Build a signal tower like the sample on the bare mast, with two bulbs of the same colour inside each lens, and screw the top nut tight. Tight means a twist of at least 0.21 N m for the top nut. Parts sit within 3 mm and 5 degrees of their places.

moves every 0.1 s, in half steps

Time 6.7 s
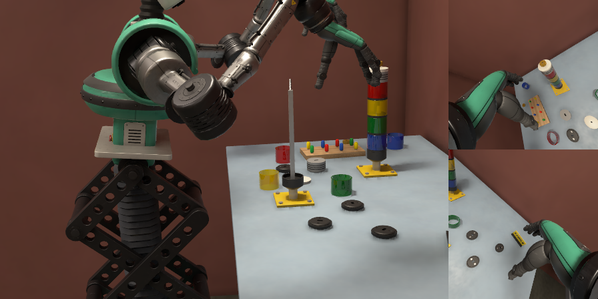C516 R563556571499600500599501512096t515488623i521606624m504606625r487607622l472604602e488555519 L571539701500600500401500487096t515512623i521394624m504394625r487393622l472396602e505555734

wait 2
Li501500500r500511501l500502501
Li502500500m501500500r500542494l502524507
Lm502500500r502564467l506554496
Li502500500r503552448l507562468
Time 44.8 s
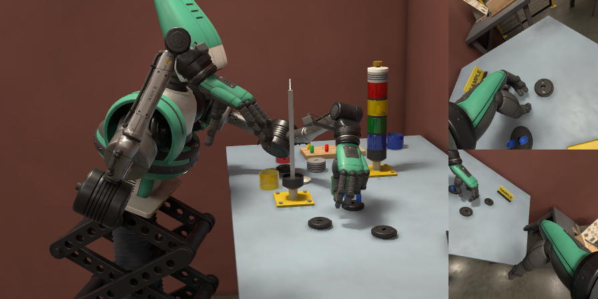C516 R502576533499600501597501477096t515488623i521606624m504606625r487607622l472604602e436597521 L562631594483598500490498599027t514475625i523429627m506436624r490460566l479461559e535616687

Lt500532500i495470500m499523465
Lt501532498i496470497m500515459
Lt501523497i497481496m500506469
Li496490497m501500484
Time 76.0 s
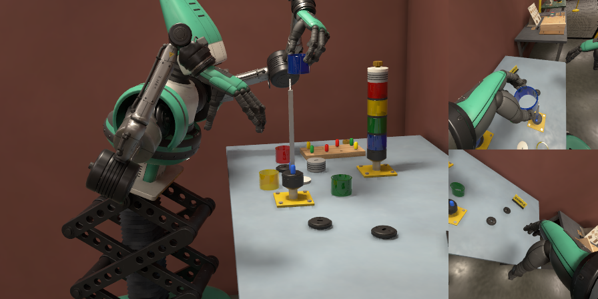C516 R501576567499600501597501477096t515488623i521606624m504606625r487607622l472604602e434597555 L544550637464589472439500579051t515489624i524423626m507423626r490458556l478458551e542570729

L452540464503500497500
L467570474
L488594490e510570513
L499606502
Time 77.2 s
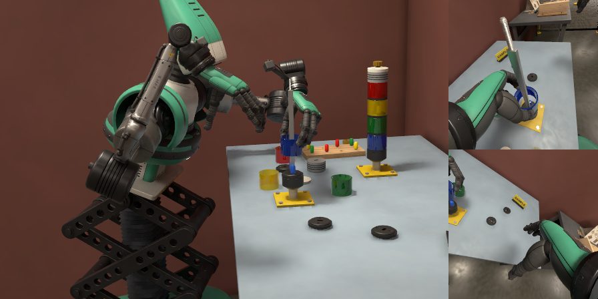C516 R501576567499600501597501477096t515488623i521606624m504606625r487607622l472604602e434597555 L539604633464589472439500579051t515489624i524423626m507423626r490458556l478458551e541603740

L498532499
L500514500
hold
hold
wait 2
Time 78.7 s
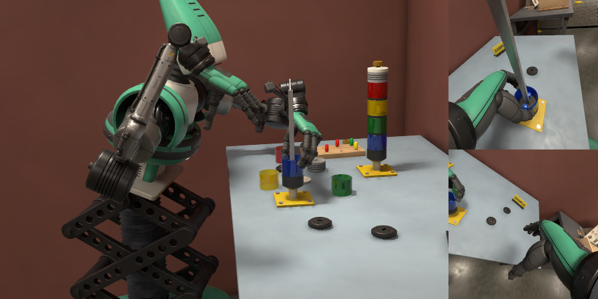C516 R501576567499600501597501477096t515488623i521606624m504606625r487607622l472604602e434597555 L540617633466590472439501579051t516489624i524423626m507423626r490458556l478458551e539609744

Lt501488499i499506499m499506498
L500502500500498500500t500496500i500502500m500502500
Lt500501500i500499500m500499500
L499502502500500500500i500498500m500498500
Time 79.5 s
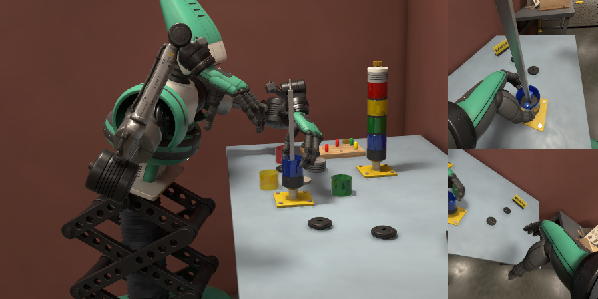C516 R501576567499600501597501477096t515488623i521606624m504606625r487607622l472604602e434597555 L541617634466590472438501579063t516495624i524417626m506417626r490458556l478459551e539610745

L547494538500502500500t499511500i500486500m500486500r500502506l501502505
L557490544t499506500l501501504
L549488537t500501500
L533492526r500500502l501501503
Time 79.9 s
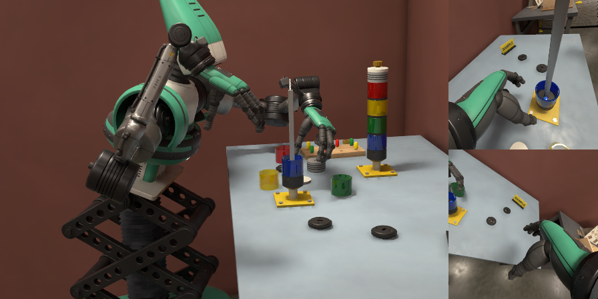C516 R501576567499600501597501477096t515488623i521606624m504606625r487607622l472604602e434597555 L551616642465590472439501579082t515502624i524405626m506405626r490460562l478460556e538609751

L516496513r500500502
Ll501501503
Lr500500502l500500502
Lr500500502
hold
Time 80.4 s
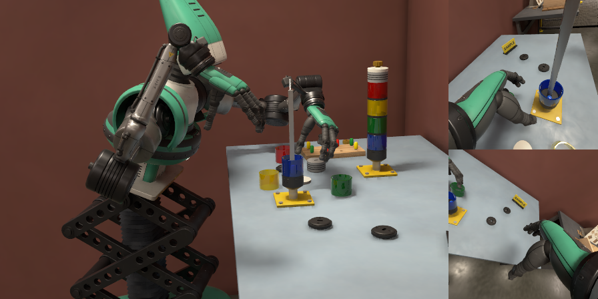C516 R501576567499600501597501477096t515488623i521606624m504606625r487607622l472604602e434597555 L553615643466590472439501579082t515502624i524405626m506405626r490460565l479461559e538608752

L500500510501502498500t500495500i500504500m500505500l500500501
L503500525503508497500t500489500i500510500m500511500
L507504552505518494500t500489500i500511500m500511500
L511506578508528491500t500489500i500510500m500512500
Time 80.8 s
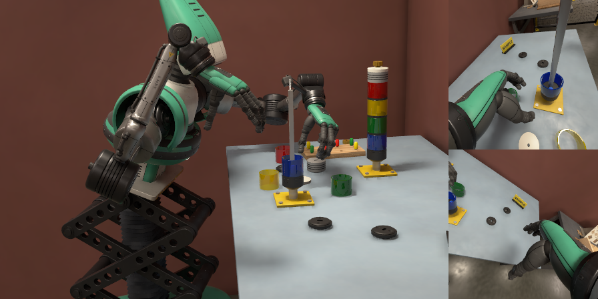C516 R501576567499600501597501477096t515488623i521606624m504606625r487607622l472604602e434597555 L553616650466591477446501584062t515492625i524415626m506415626r490460566l479461560e537608755

L513508598507534488500t500490500i500511500m500511500e478490565
L513506605507536485500t500491500i500504500m500505500
L511506607507538485500t500498500i500505500m500504500
L511508607507538485500t500498500i500503500
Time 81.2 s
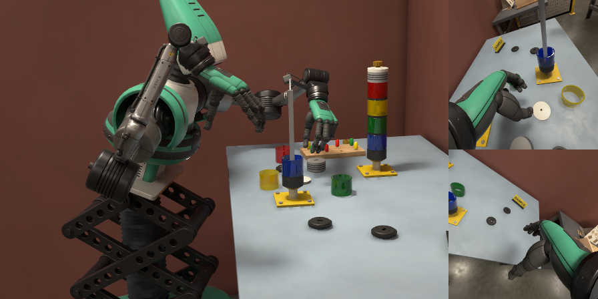C516 R501576567499600501597501477096t515488623i521606624m504606625r487607622l472604602e434597555 L556618671472595489469501595046t515484625i524422626m506423626r490460566l479461560e532607768

L514508607506538487500m500503499
L513508608504538485500t500493499i499505499m500505499r500499498l500499498
L511508607503538484500t500499500i500501500m500501500r500500501l501500500
L511508607503538484500m500499500r500500501
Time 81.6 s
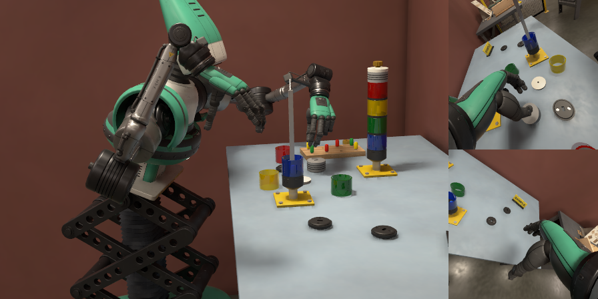C516 R501576567499600501597501477096t515488623i521606624m504606625r487607622l472604602e434598555 L559620693481598497494502600039t515480624i523426625m506427625r490460565l479461559e525605779

L513508608503538484500l500500501
L512508610503538484500t500501500i500499500e462478547
L512510610500538484500e461476545
L512510610499538486500e460478540
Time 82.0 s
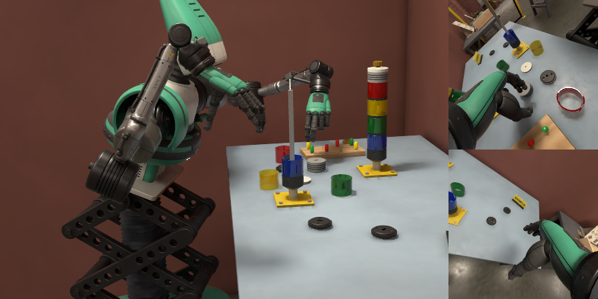C516 R501576567499600501597501477096t515488623i521606624m504606625r487607622l472604602e434598555 L562622715493600501521501598042t515482624i524425626m506425625r490460566l478461560e517602789

L510514598497534487500
L509524582499528489500
L506532553499520492500
L503532528
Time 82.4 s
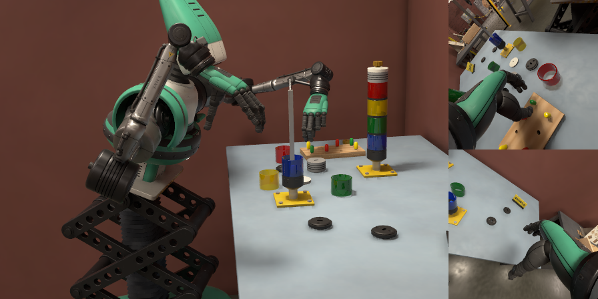C516 R501576567499600501597501477096t515488623i521606624m504606625r487607622l472604602e434597555 L564627729500600499538501593042t515482624i524425626m506425625r490460566l478461560e510599795

L501522508
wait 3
L500500500
hold
hold
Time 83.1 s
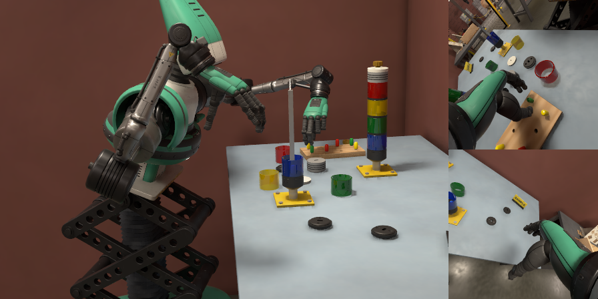C516 R501576567499600501597501477096t515488623i521606624m504606625r487607622l472604602e434597555 L564629730500600500538500593042t515482624i524425626m506425625r490460566l478461560e509599795

L500508500t500495500i500506500m500505500
L503516500
L503522500t500495500i500506500
L503524500t500495500i500506500m500505500
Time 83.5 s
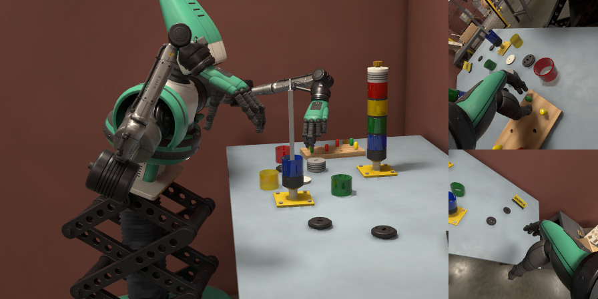C516 R501576567499600501597501477096t515488623i521606624m504606625r487607622l472604602e434597555 L565632730500600500538500593032t515477624i524431626m506430625r490460566l478461560e509600795

L500520500i500506500m500505500
L500514500t500496500i500506500
L500506500t500495500i500506500m500505500
Lt500495500i500506500m500505500
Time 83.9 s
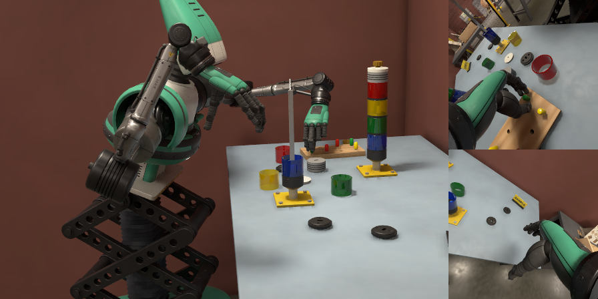C516 R501576567499600501597501477096t515488623i521606624m504606625r487607622l472604602e434597555 L565635730500600500538500593020t515472625i524438626m506436625r490460566l478461560e509601795

L500500500t500495500i500506500
Lt499495500i500507500m500505500
Lt499495500i500507500m500505500
Lt500495500i500507499m500505500
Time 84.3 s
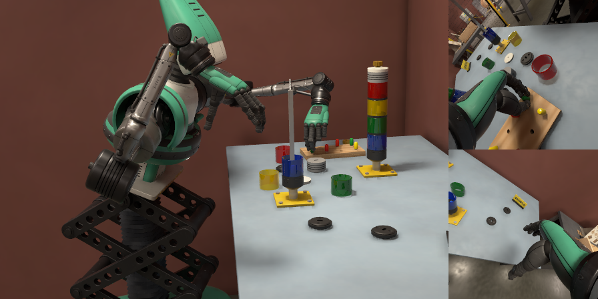C516 R501576567499600501597501477096t515488623i521606624m504606625r487607622l472604602e434597555 L565635730500600500538500593008t515466625i524446626m506441625r490460566l478461560e509601795

Lt500495500m500505500
Lt500497499m500501499
Lt501493497i499503499m500502498r500500498l501500499
Lt501490496i499504498m500504497r500500497l501500497
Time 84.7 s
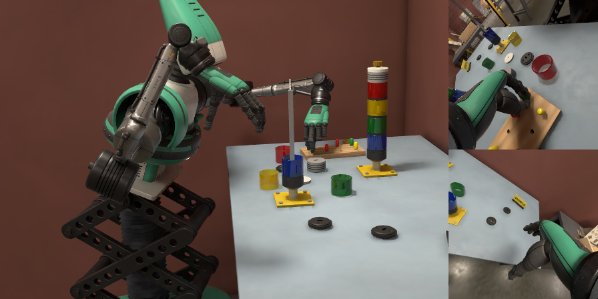C516 R501576567499600501597501477096t515488623i521606624m504606625r487607622l472604602e434597555 L565635730500600500538500593004t515465624i524449625m507442625r490460565l479461559e509601795

Lt501491497i499504499
L500494500r500500497l501500497
L500484500m499505498r500500497l501500497
L501458498500498500500
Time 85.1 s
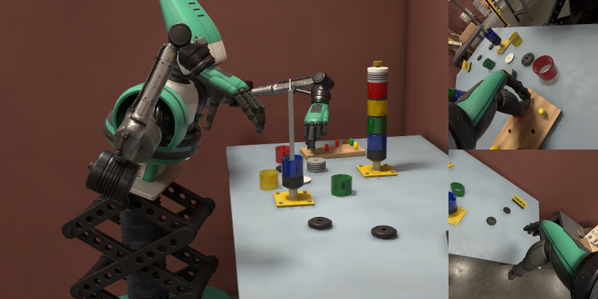C516 R501576567499600501597501477096t515488623i521606624m504606625r487607622l472604602e434597555 L565633730500600500538500593003t515464624i524449626m506442625r490460562l479461555e509600795

L503426497500492500500r500500497l500500498
L509408492500482500500l500500498
L513412487500472500500
L515422484500466500500r500499497l500499498
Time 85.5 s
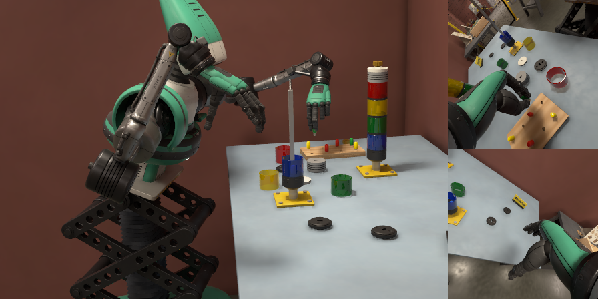C516 R501576567499600501597501477096t515488623i521606624m504606625r487607622l472604602e434597555 L567616728500600500524500597003t515464624i524450625m506442625r490460559l479461553e512598794

L517430485500462500500e511480496
L518432484500462500500e511480496
L517434485500462500500
L515440484500466500500m500506498r500499499l500499499
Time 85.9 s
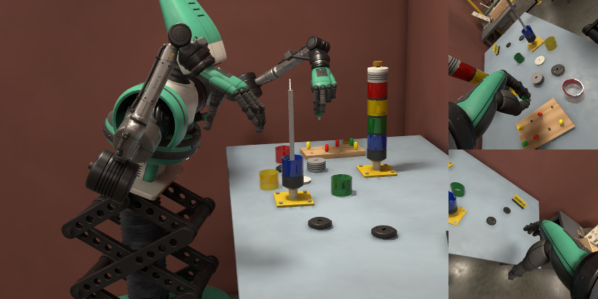C516 R501576567499600501597501477096t515488623i521606624m504606625r487607622l472604602e434597555 L570602725500600500497500600003t515464624i524450625m506442625r490459557l479460552e514594792

L513450487500472500500
L510462490500480500500
L507474495498486499500r499498499l500499500
L503486497498492499500
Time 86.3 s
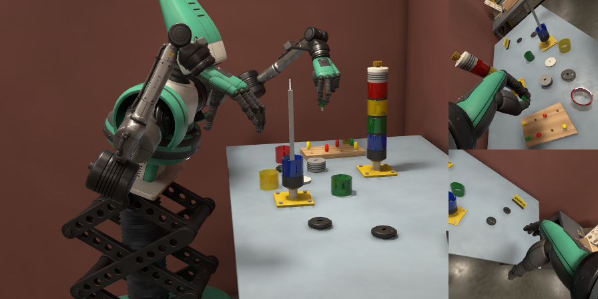C516 R501576567499600501597501477096t515488623i521606624m504606625r487607622l472604602e434597555 L572595723500600500484500599003t515464624i524450625m506442625r490458556l478458551e517593790

L500494500
hold
hold
hold
B500500497
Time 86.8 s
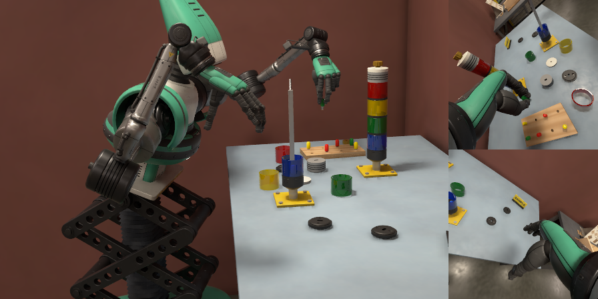C516 R501576567499600501597501477096t515488623i521606624m504606625r487607622l472604602e434597555 L572595723500600500484500599003t515464624i524450625m506442625r490457556l478458551e517593791

B499500487
B498500472
B498499456
B497499443
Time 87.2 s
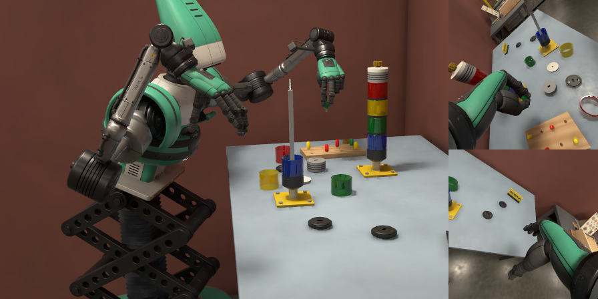C516 R489576562499600501595501468096t515488623i521606624m504606625r487607622l472604602e424597556 L574595710500600499493501600003t515464624i524450625m506442625r490457556l478458551e524593784

B496499433
B496500427
B496499423
B496499422
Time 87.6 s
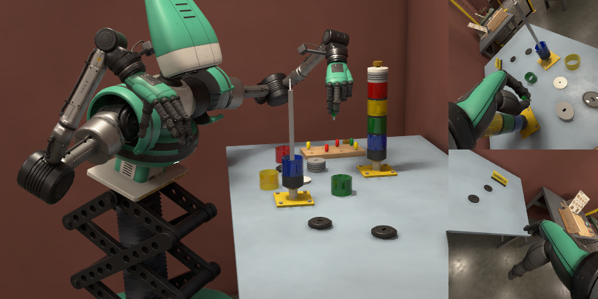C516 R460576553500600501586501449096t515488623i521606624m504606625r487607622l472604602e397597560 L574595680500600500513500599003t515464624i524450625m506442625r490457556l478458551e540593764

B496499425
L498498499 B496500432
B497499442
B498499454
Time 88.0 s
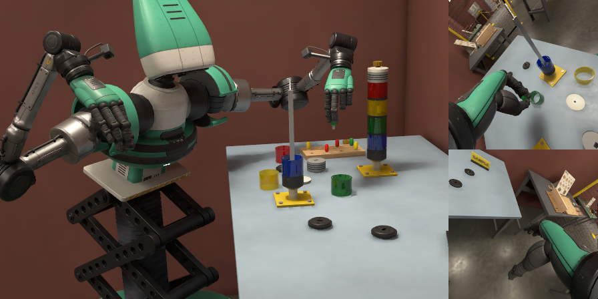C516 R433576550500600501575501434096t515488623i521606624m504606625r487607622l472604602e372598569 L569595655500600500531500595003t515464624i524450625m506442625r490457556l478458551e551593742

B498500468
B499500484
hold
hold
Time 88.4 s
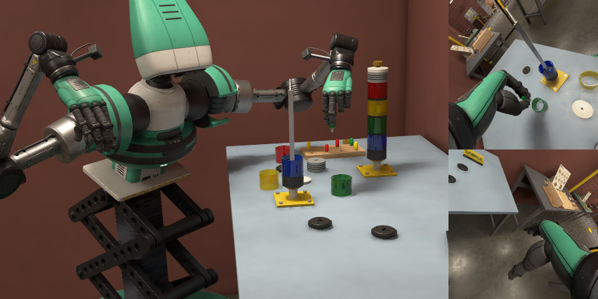C516 R428576550500600501573501431096t515488623i521606624m504606625r487607622l472604602e364598572 L567595649500600500535500594003t515464624i524450625m506442625r490457556l478458551e553593735

hold
hold
Lt500493498i499502499m500506497
hold
hold
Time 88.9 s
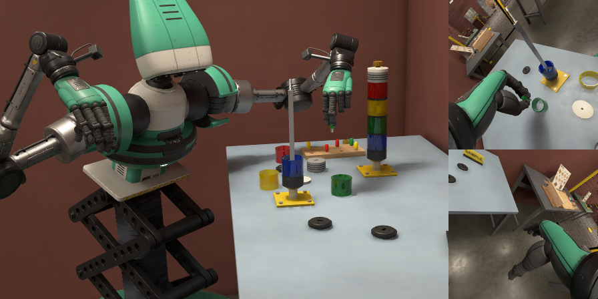C516 R428576550500600501573501431096t515488623i521606624m504606625r487607622l472604602e364597572 L567595649500600500535500594003t515464624i524450625m506442625r490457556l478458551e553593735

L509504486500496500500
L520510469500490500500
L537520445500480500500
L549528427500474500500
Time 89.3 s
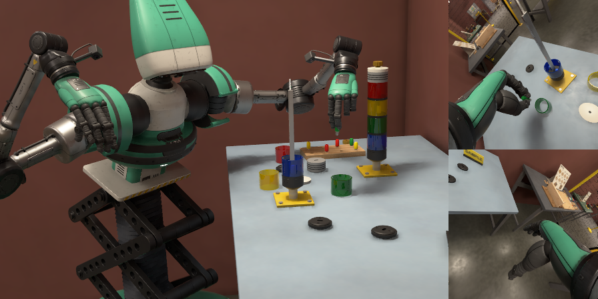C516 R428576550500600501573501431096t515488623i521606624m504606625r487607622l472604602e364597572 L571597643499600500528500596003t515464624i524450625m506442625r490457556l478458551e555594730

L558532416500470500500
L559534411500468497500
L554534408500468497500
L547534404500468497500
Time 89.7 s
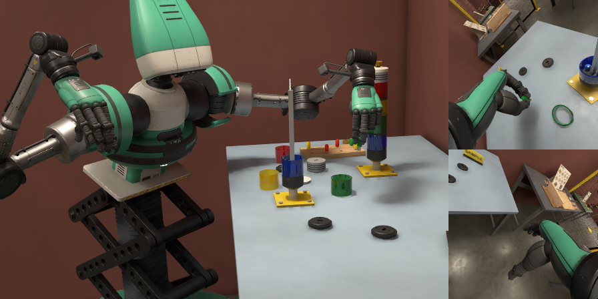C516 R428576549500600501573501431096t515488623i521606624m504606625r487607622l472604602e364597572 L583604625499600500508500600003t515464624i524450625m506442625r490457556l478458551e557596715

L536536401498466499500e502498427
L527536396500466497500
L513536395500466497500
L500534395498466496500
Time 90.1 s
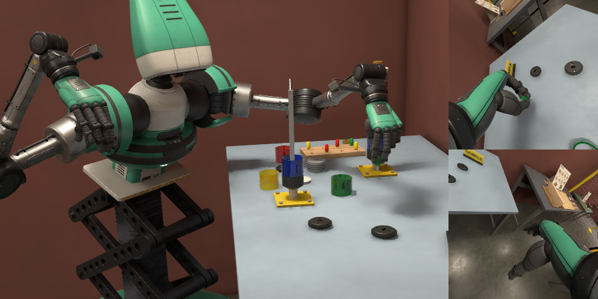C516 R428576550500600501573501431096t515488623i521606624m504606625r487607622l472604602e364597572 L589611605499600501485499599003t515464624i524450625m506442625r490457556l478458551e557596699

L487534395497468497500
L480534394498468499500
L476536396498468499500
L476538403500470497500
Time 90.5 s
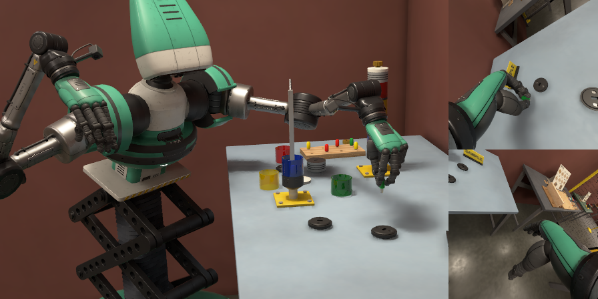C516 R428576549500600501573501431096t515488623i521606624m504606625r487607622l472604602e364597572 L585618584499600500463499593003t515464624i524450625m506442625r490457556l478458551e552596682

L481548428500478497500
L487554456498486499500
L494546482
L498532496498498499500
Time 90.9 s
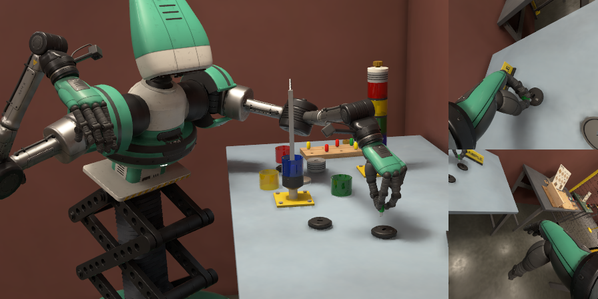C516 R428576549500600501573501431096t515488623i521606624m504606625r487607622l472604602e364597572 L583628573499600500453499588003t515464624i524450625m506442625r490457556l478458551e548598674

L500514500
hold
hold
hold
hold
